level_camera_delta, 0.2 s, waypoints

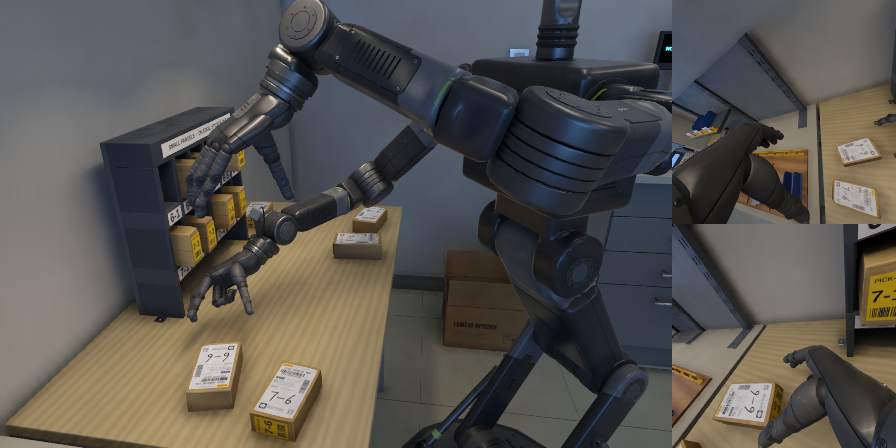R -245 523 783, 1 57 -82, -99 11 6, 96, tips 15 -12 123, 23 106 124, 6 107 125, -10 40 66, -21 39 60. L -128 209 583, 0 100 0, 94 0 33, 96, tips 15 12 123, 21 -106 124, 4 -106 125, -13 -107 122, -28 -104 102. Base. Camera 1412, -1 40 92, 100 3 0

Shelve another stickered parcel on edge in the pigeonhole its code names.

R499509495500488511500t500499500i500499500m500500500r500500500l500500500 L500500500 B500500500
